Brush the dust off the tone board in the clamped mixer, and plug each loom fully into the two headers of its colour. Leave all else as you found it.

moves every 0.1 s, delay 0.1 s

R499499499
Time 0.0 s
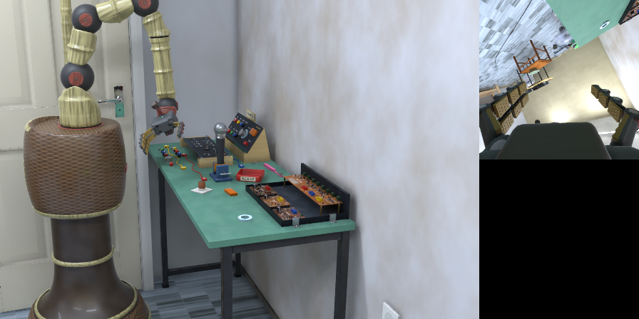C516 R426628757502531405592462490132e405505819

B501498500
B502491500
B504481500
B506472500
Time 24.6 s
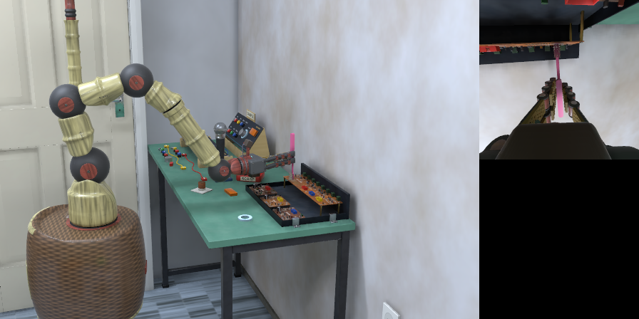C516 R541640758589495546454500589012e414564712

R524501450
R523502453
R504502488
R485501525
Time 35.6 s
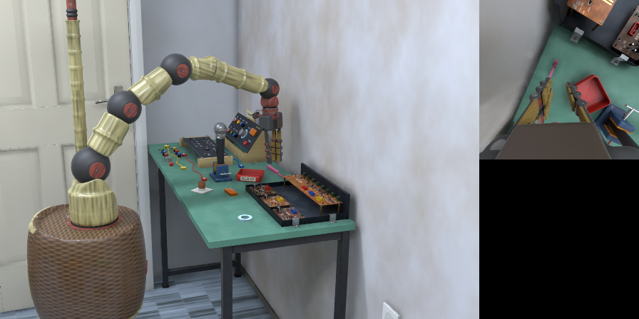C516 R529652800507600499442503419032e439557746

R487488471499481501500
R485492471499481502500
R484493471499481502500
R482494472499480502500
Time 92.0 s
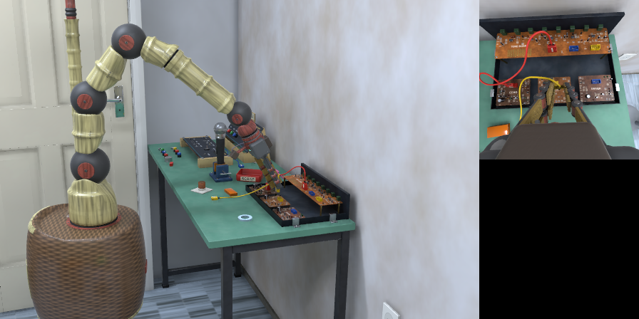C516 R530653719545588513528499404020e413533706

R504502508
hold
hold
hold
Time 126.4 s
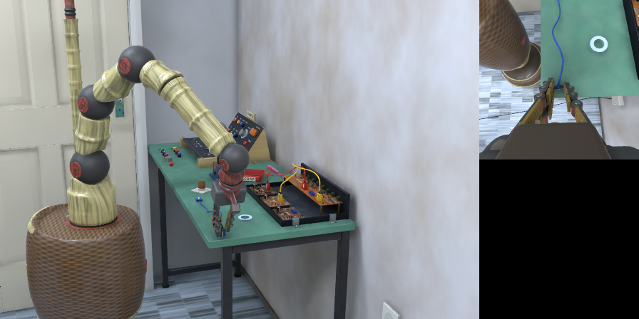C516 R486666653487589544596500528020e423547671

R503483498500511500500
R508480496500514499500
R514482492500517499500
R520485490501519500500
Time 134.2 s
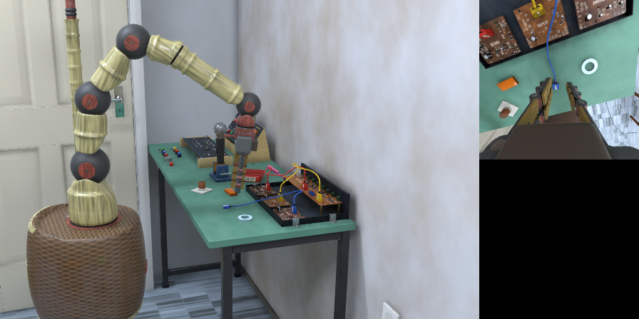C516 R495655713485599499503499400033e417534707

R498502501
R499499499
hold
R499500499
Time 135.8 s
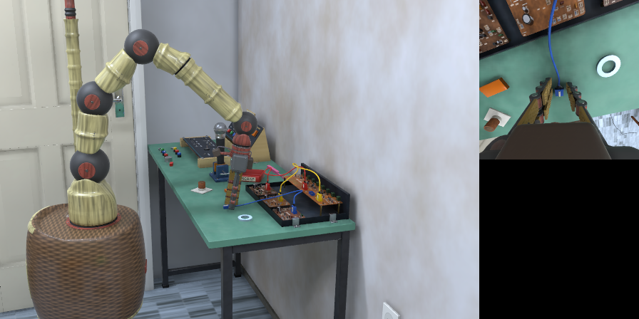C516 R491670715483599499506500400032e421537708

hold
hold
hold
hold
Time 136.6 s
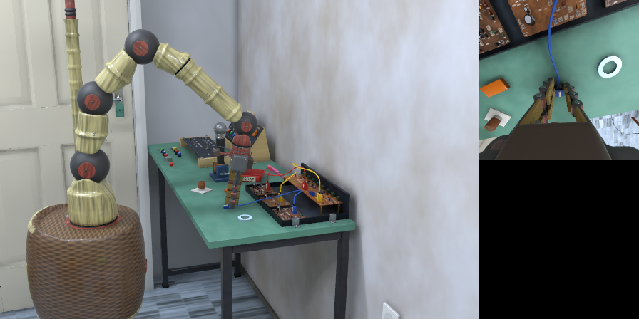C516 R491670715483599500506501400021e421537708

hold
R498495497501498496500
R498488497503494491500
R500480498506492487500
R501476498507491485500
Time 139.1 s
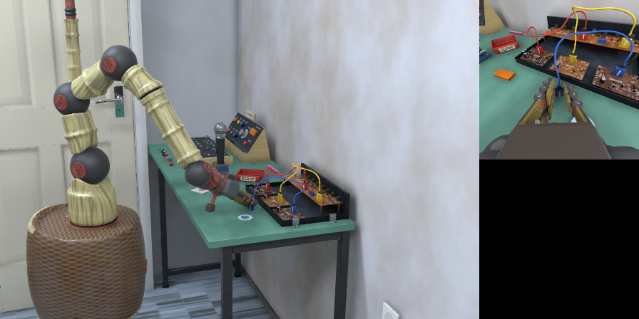C516 R506666709556555562574500433021e406548691

R495504497492500508500
R495504497490500510500
R496504499488500512500
R498503501486500513500
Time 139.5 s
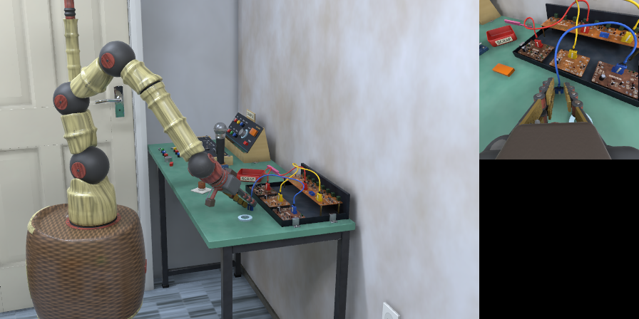C516 R505667708549567555574500433021e405544693

R499503502485500514500
R499502502485500513500
R499502502486500512500
R499502501489500510500
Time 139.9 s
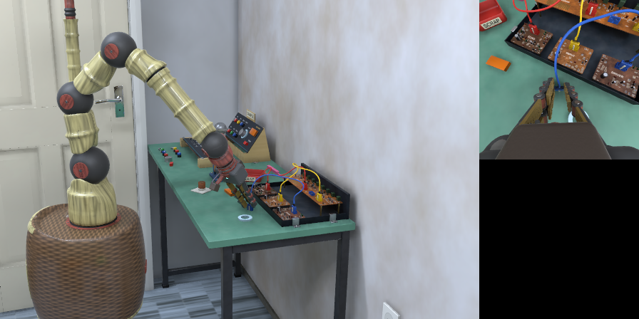C516 R506667709535585539574500433021e406538697

R499502501493500506500
hold
hold
hold
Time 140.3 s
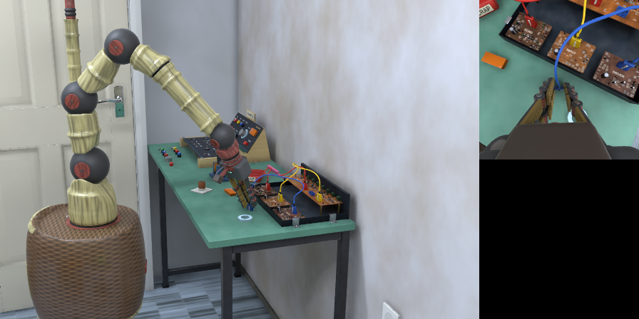C516 R506667709531589534575500433021e408537698

R500494500500502500500
R503486500500505500500
R510475500500508500500
R517470500500509500500
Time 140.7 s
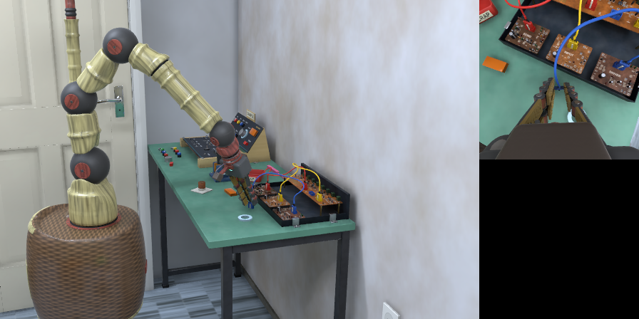C516 R508662709533589532570500429021e405535699

R528469500500510500500
R535472500500511499500
R540475500500512499500
R542477500500512499500
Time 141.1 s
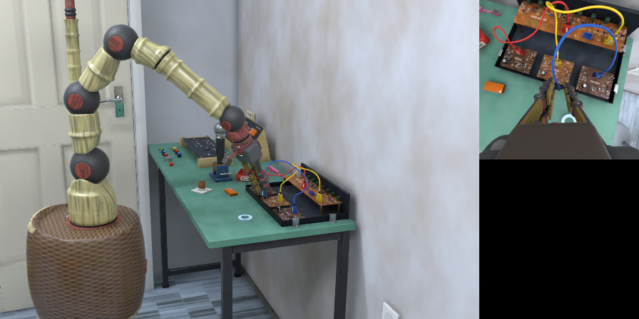C516 R521651709537589526558500419021e408534700

R543480501501512499500
R544484503501513498500
R544488505500512498500
R544492507500512499500
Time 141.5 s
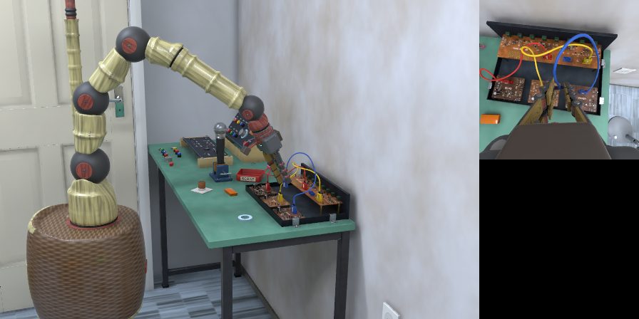C516 R542644711542589519542499409021e418536702

R542498508500510499500
R537502508500508498500
R527504507500505498500
R518503505501503499500
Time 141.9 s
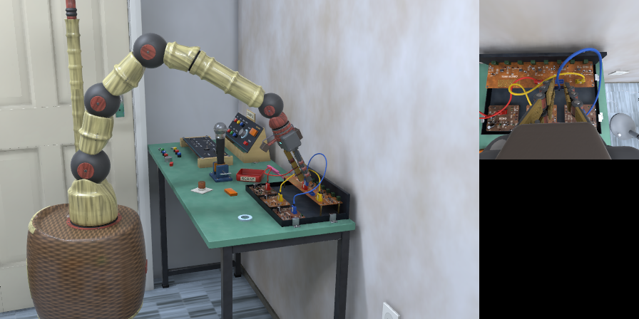C516 R557646714544589514532499405021e430541704

R508501502
R502500501
R499498500500500499500
hold
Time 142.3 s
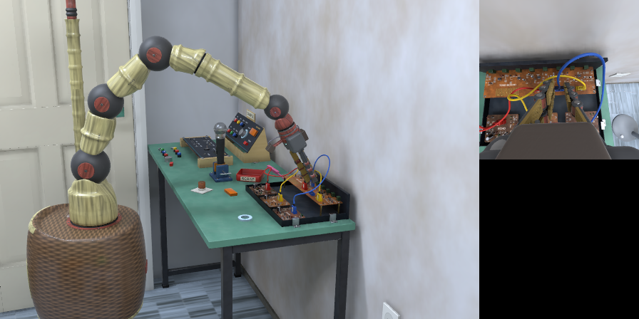C516 R558646715545588514531500405021e432542704

hold
hold
R499504499500501500500
R499509499
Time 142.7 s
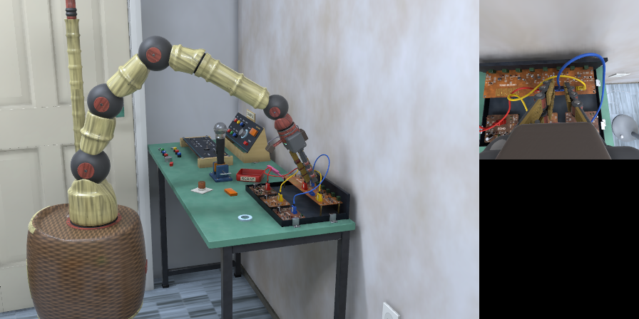C516 R558648715545588514531500405021e432542704

R498511499
R498509499
R498506499
R499503499
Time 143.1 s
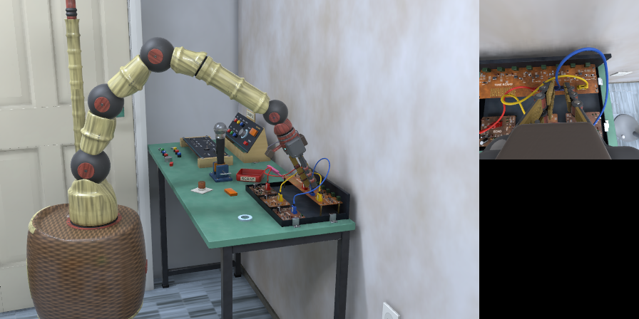C516 R558651715545588514530500405021e433543704

R501502500
R502502500
R501503500
R499505499
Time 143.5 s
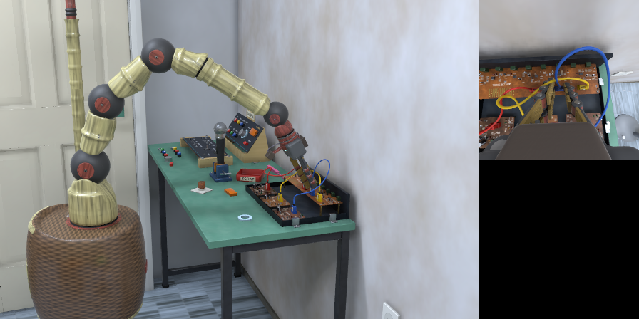C516 R558652715545588514530500405021e434544704

R498509499
R498514499499500501500
R497519499
R497523499
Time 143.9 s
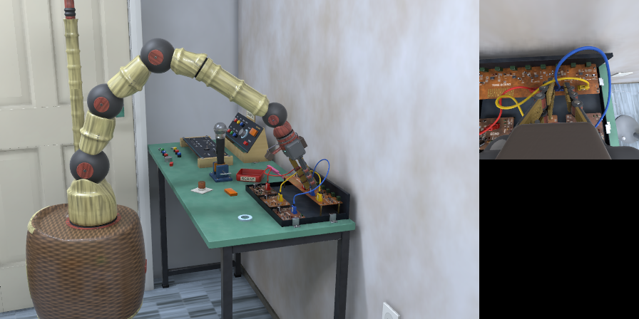C516 R558654715546588513530498405021e435544704

R498522499
R497517499500500502500
hold
hold
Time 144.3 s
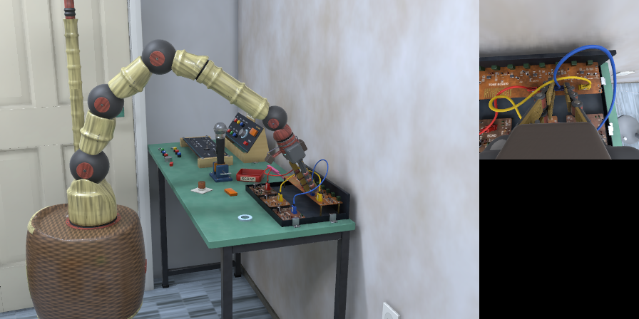C516 R558655715546588514530499405020e435545704

R498506499
R499499499499500502512
R500498500
hold
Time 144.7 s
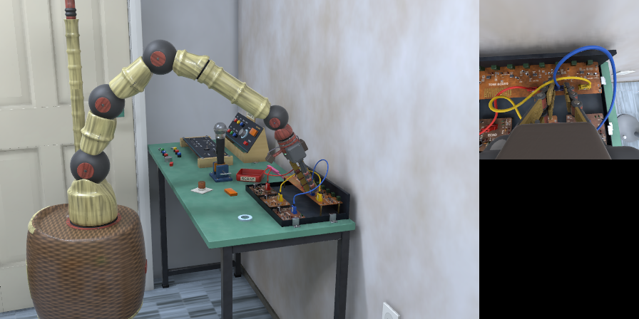C516 R558655715544589514530500405020e435545704

hold
R499498500
hold
hold
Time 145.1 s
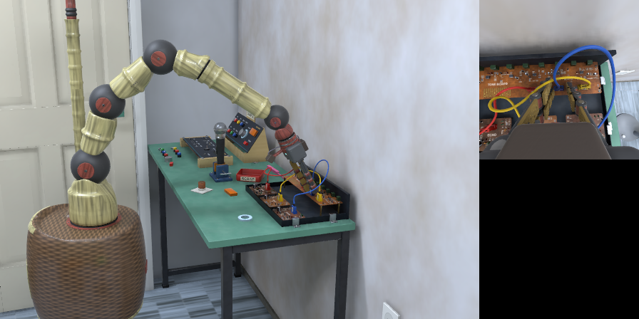C516 R558655715544589513530499405032e435545704

hold
hold
hold
R496490498
R493482498
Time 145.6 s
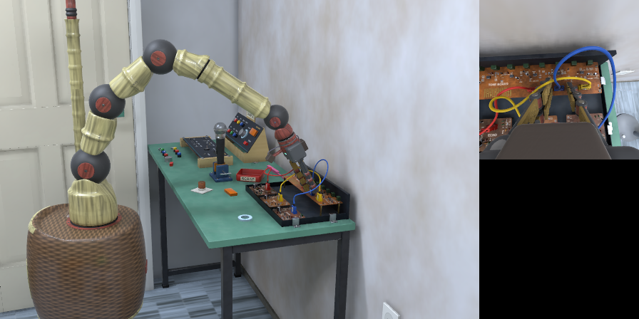C516 R558653715544589513530499405032e434544704

R489471497500500499500
R485466496
R478462495501500498500
R471463495502500497500
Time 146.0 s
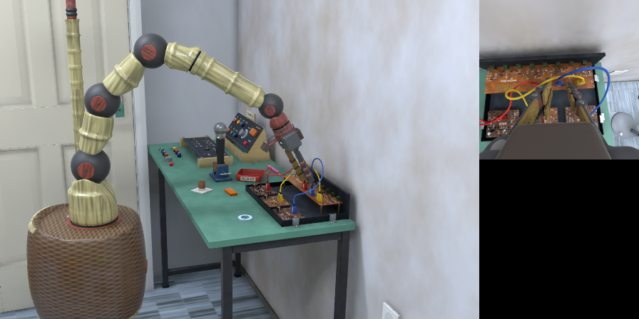C516 R552642713546588513530499405032e425538704

R464466496502500495500
R459470496502499494500
R455474496502499494500
R455474496503500493500
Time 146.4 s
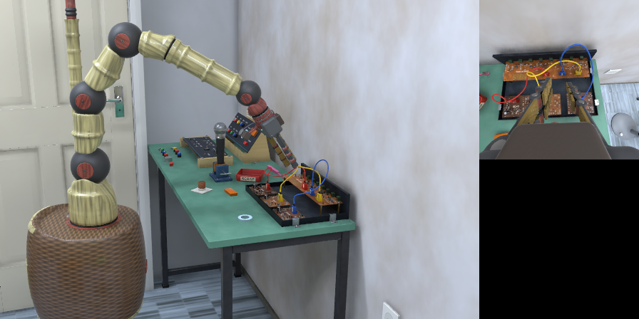C516 R533628712554582517531499405032e403530703

R457476496503500494500
R460479496502500495500
R469483497501499496500
R478487498501499497500
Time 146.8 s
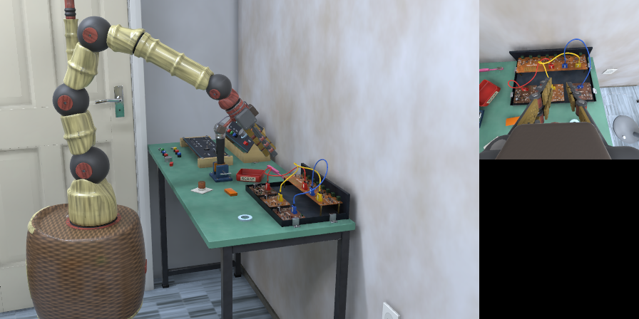C516 R519621711560577519531500405032e382527703

R489493498
R496497499
hold
hold
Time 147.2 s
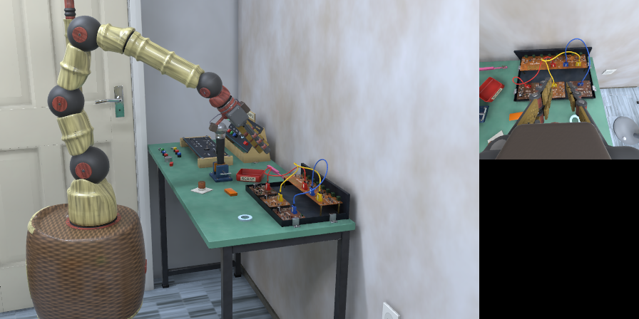C516 R517620711561577520531500405032e379527703

hold
hold
R499498499
R499498499
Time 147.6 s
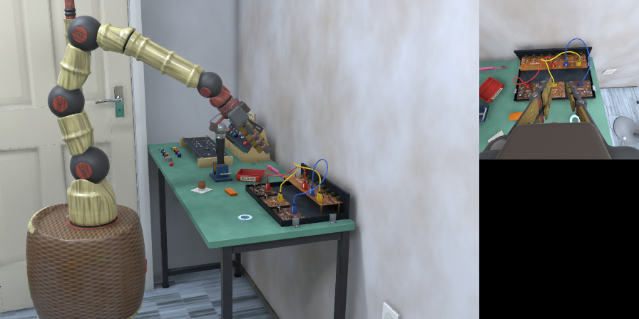C516 R517619711561577520531500405032e379527703

hold
hold
hold
hold
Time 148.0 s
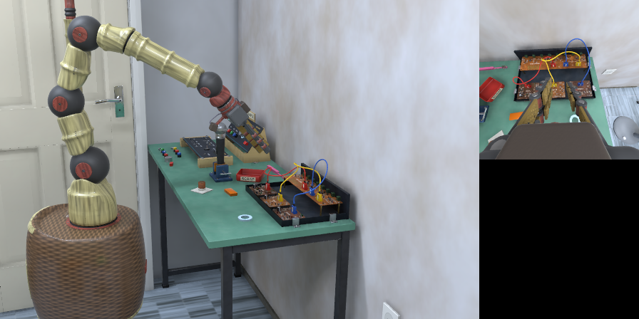C516 R517619710561577520531500405032e379527703

hold
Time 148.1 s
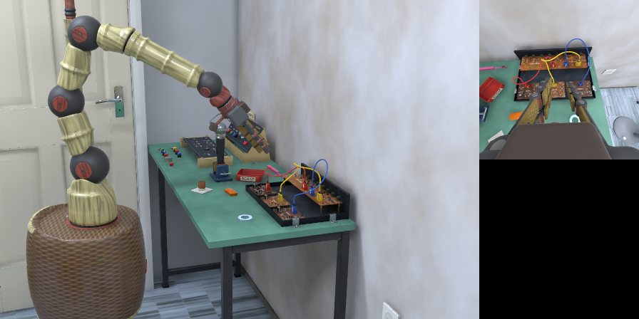C516 R517619710561577520531500405032e379527703

hold
hold
hold
R499498499
done
